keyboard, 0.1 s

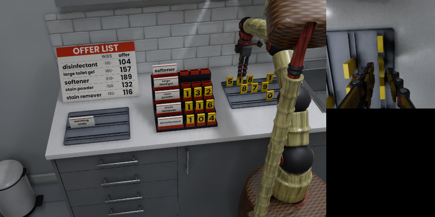R 396 1040 1587, -1 100 1, -11 -1 99, 26. Base. Camera 1142, -2 63 78, 100 3 0

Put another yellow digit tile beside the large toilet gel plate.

> f4 w1
